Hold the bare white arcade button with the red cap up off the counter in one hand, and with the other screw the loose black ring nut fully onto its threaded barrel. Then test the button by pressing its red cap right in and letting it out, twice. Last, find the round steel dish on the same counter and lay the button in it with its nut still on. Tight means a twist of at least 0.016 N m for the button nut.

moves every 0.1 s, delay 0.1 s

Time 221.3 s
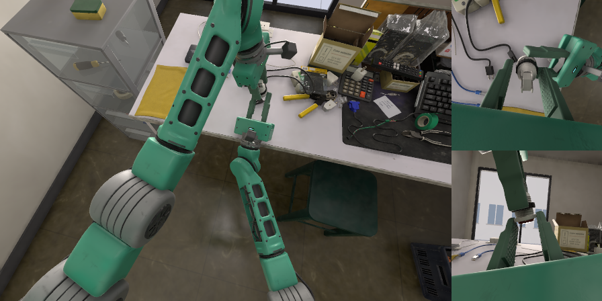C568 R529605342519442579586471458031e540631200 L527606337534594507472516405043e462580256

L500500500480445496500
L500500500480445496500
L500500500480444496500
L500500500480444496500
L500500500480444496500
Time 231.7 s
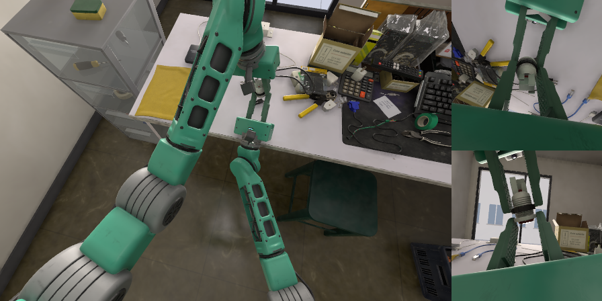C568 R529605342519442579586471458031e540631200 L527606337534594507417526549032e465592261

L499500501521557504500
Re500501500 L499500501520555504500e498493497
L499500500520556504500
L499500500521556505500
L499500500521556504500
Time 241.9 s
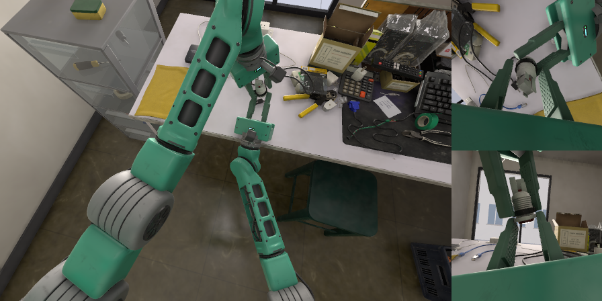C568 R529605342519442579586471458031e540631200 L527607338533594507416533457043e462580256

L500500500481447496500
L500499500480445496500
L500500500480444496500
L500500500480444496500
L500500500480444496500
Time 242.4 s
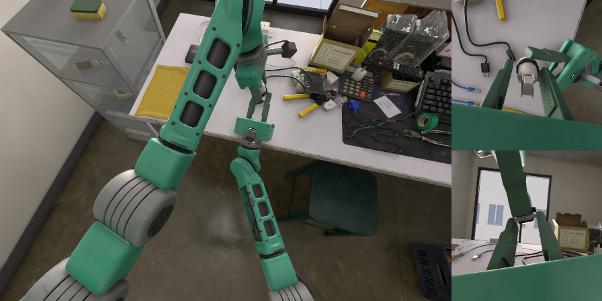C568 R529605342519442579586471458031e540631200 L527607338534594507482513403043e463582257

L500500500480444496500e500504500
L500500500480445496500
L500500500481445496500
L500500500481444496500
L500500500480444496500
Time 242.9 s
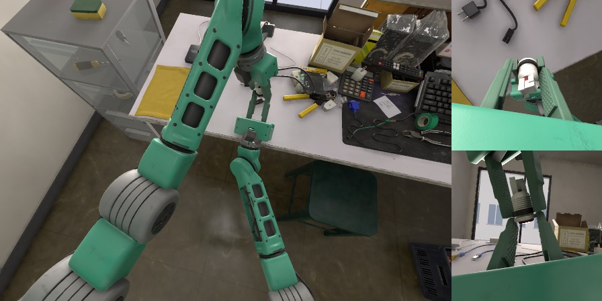C568 R529605342519442579586471458031e540631200 L527607338534594507571479433043e463585258

L500500500480445496500
L500500500480445496500
L500500500480444496500
L500500500480444496500
L500499500480444496500
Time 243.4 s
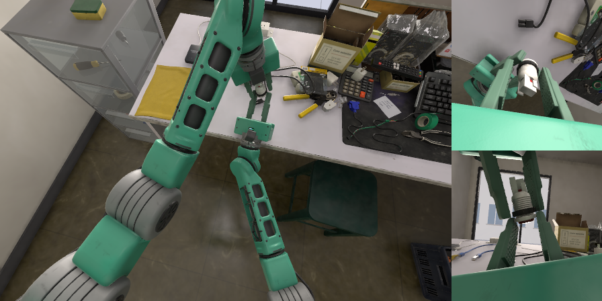C568 R529605342519442579586471458031e540631200 L527607338534594507589466530043e464588259

L500500500480444496500
L500500500480444496500
L500500500480444496500
L500500500480444496500
L500501500480445496500
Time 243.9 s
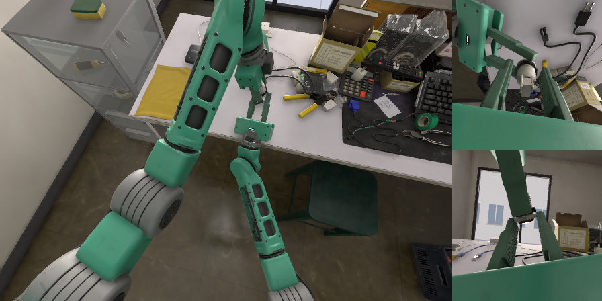C568 R529605342519442579586471458031e540631200 L527607338534594507518486597043e464590260

L500500500480444496500
L500499500480445496500
L501499500480444496500
L500501500480444496483
L500500500480445496500
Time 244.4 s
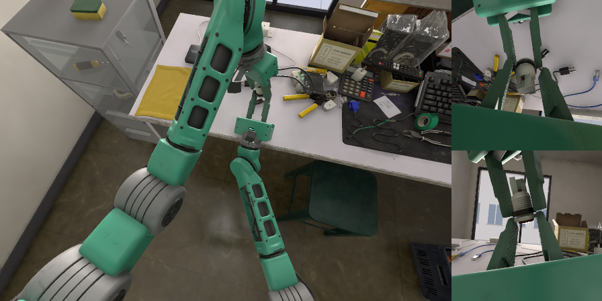C568 R529605342519442579586471458031e540631200 L527607338533594507429520568043e465591260

L500500500482448496500
L500500500488466497500
L500500500495486499500
L499500500
hold
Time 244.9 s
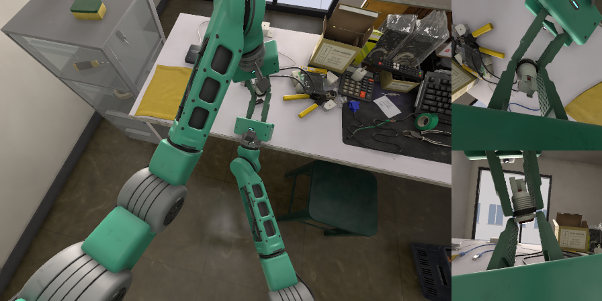C568 R529605342519442579586471458031e540631200 L527607338534594507406534501033e465593261

hold
hold
hold
L500500500508521502500
L500500500515542503500
L500501500519553504500
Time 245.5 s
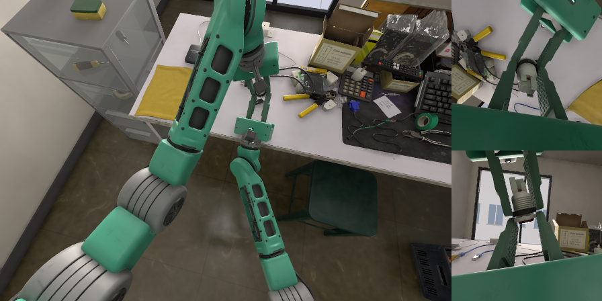C568 R529605341519442579586471458031e540631200 L528607338534594507407532519033e465593261

L499501500519554504500
Re500500499 L499500500519553504500e498493497
L499500500519552504500
L499500500519554504504
L499500501519554505500
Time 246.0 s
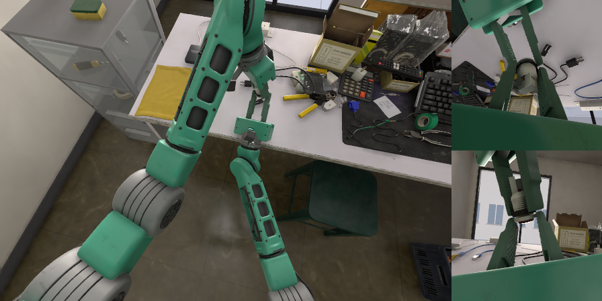C568 R529605342519442579586471458031e540631200 L528607337534594507462507592032e464591260

L499500501519552504500
L499500501519552504500
L499501500519553504500
L499501500519553504500
L499501501519553504500
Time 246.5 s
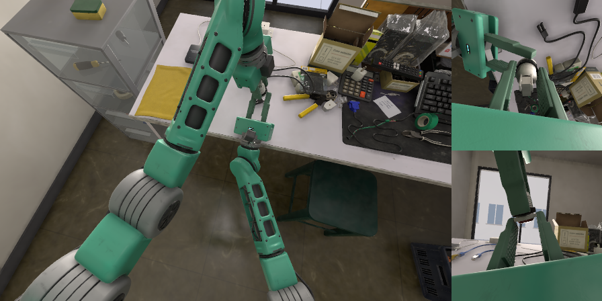C568 R529605342519442579586471458031e540631200 L528607337534594507551476582032e464589259

L499500501519552505500
L499500501520552504500
L499500501520553504500
L499501501519553504500
L499500501519552504500
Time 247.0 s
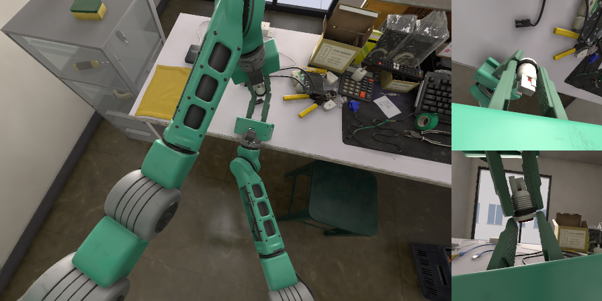C568 R529605342519442579586471458031e540631200 L528607337534594507594466498033e464587258

L499500501519552504500
L499500501519552504500
L500501500519553504500
L500500501519553504500
L499500501519553504500
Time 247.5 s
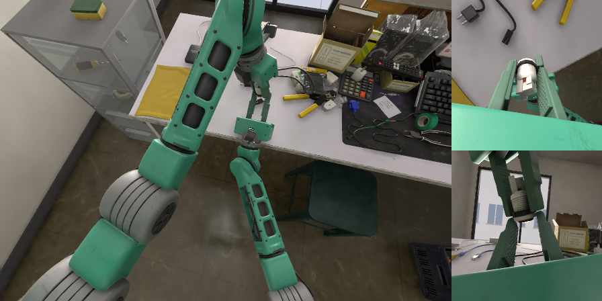C568 R529605342519442579586471458031e540631200 L528607337534594507553487416033e463585257

L499500501519553504500
L499500500519553504500
L499500500519552504500
Re500500499 L500501500519553504500e498491497
L499501501519553504500
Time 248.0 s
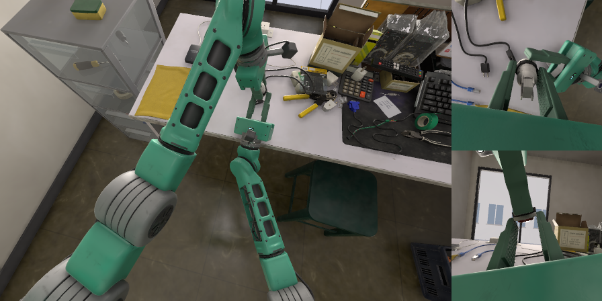C568 R529605342519442579586471458031e540631200 L528607337534594507465520409033e463583257

L499500501519553504500
L500500500517550504490
L500500500511533503500
hold
L500500499501503500500
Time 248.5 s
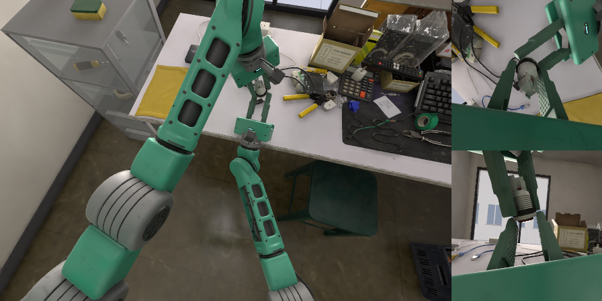C568 R529605341520442579586471457031e540631200 L527607338534594507413534464033e462579256

hold
hold
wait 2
L500500500500501500512
hold
hold
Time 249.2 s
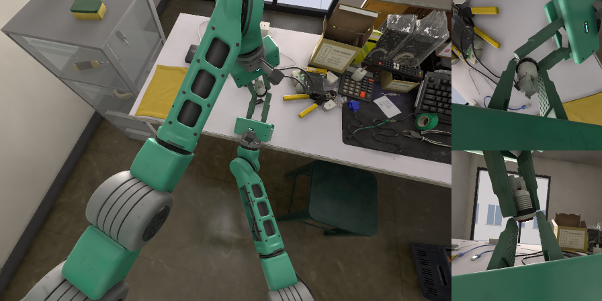C568 R529605341520442579586471457031e540631200 L527607338534594507413534464033e462579256

hold
hold
hold
L499495499
L495486499
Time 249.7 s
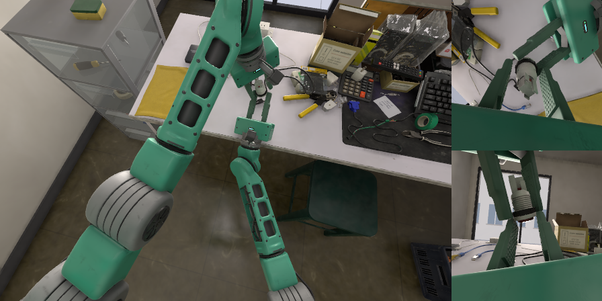C568 R529605342519442579586471458031e540631200 L527607338534594507413534465045e462579256

R500497500 L492475499
R500491500e500501500 L491466499e498478501
R500484500e500500499 L492461498e497465498
R500479500e500499499 L493459499e496456497
R500478500e500500499 L494462499e497458497
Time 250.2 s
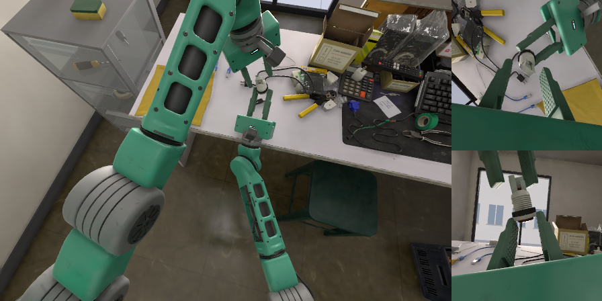C568 R529601341519442579586471458031e540632200 L524592337534594507413534465045e461571256

R500481500e500500500 L496469499e498470498
R500487500498507490500e500500500 L498480499501498500460e499489498
R500493500494520473500e500499501 L500493499502494498460e499510497
R500499500490530459500e500500501 L502505498503490496460e499528494
R500500500489533455500e500501500 L503509497504487495500e498537490
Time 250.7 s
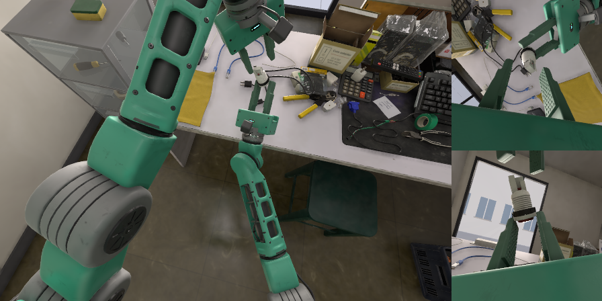C568 R529594342519442579560443444031e540631200 L523582336536593512417537460039e459564253

R500500500489534454500 L504509496506485494461e498537486
R500500500489534453500e500499500 L504509497506484494500e497535484
R500500500489534453500 L503510497506484494500
R500500499489534453500 L503509498506484494500
R500501500488535453500 L503511497506484494500
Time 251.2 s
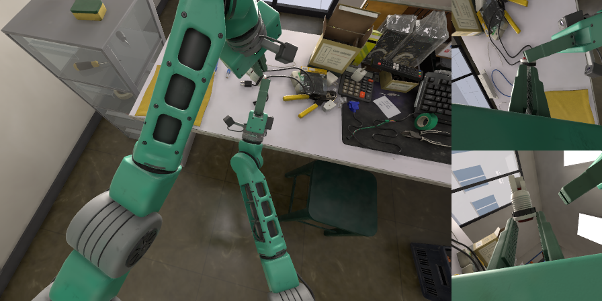C568 R529594342519442579475419447031e540631200 L524587335539587530432549445000e458578247

R500500500489534454500 L503509497506485494500
R500500500489534453500 L502509497506485494500
R500501500489534453500 L502509498505484494500
R500499500489534454500 L502509497505484494500
R500499500489534454500 L502509497506484494500
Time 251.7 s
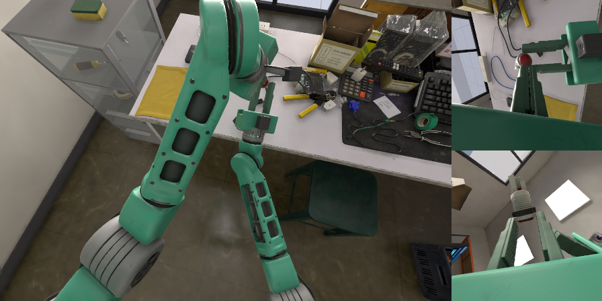C568 R529594342519442579403476505031e540631200 L525592333537578550458562434000e456593236

R500500500491527464500 L502509497506485494500
R500501500495515480500 L501508497506484494500
L501508497506485494500
L501507497505488495500
L502507502503492497500
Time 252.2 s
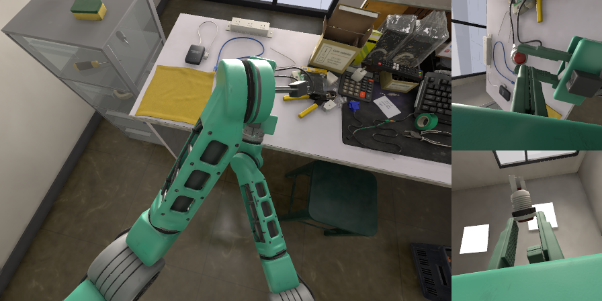C568 R529594342519442579405510530031e540631200 L526595332530570565481571433000e455600230

L504508511
L505510516
L505509517
L505507513
L504506510
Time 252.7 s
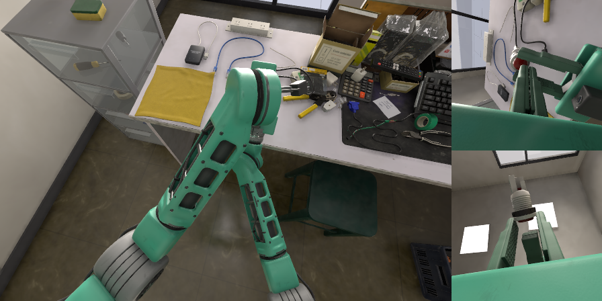C568 R529594342519442579405509530031e540631200 L528600338528568568485573433000e457601231

L503505508
L503505508
L502503506
hold
hold
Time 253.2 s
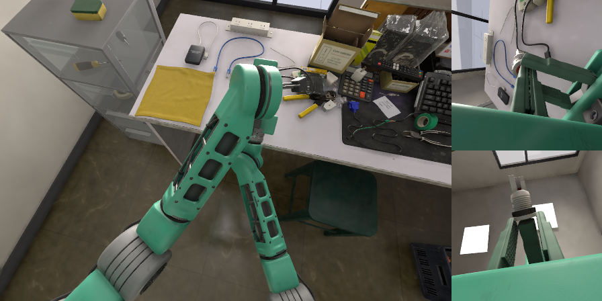C568 R529594342519443580405510530031e540631200 L530602341528568568485573433000e457600233

hold
L499498496
L497496492
L497496493
L499499497
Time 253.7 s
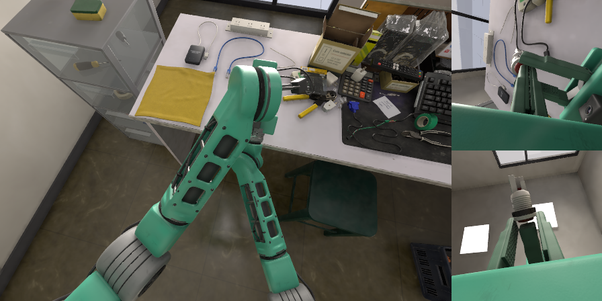C568 R529594342519442579405509530031e540631200 L529601339528568568485573433000e457601232

hold
L501500501
L502502505
L503505508
L502504507
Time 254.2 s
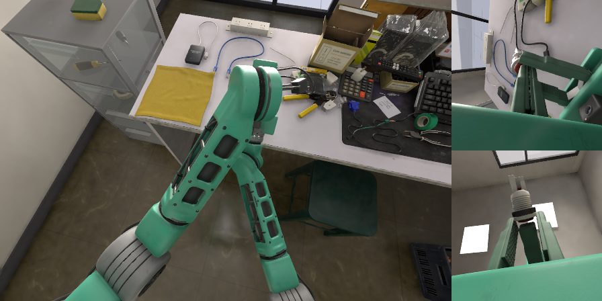C568 R529594342519442579405509530031e540631200 L529601340528568568485573433000e457601232

L501502503
hold
hold
L496495490
L491488479
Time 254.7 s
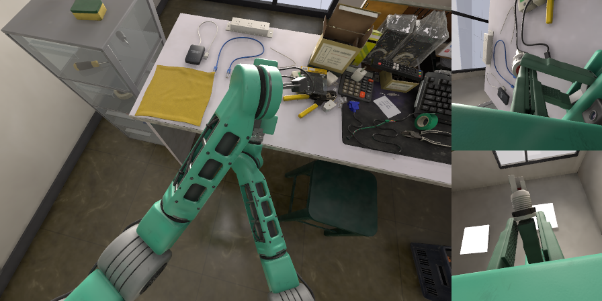C568 R529594342519443579405510530031e540631200 L530602341528568568485573433000e458600233

L483481467499499500500
R499501499501498503500 L474478464497499501500
R500500500504487518500 L462480472495500503500
R500500501508474535500 L451484483493500504500
R500499501511468544500e500500499 L445488491491499505500e487495501
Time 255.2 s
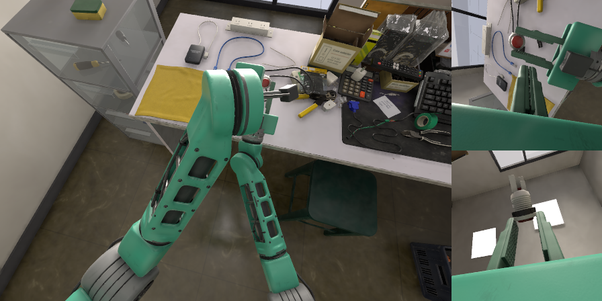C568 R529594342519442579402493518031e540631200 L516592327526571565484570430000e452601226

R500500500511467546500e500500500 L444488493490499505500e490496506
R500500500511466547500e500500499 L443489493489499505500e490496509
R500500500511466547500 L443489493490499505500e490493509
R500500500511466546500e500501500 L443489494490499505500e490492510
R500500500512466546500 L444489494490499505500e490490510
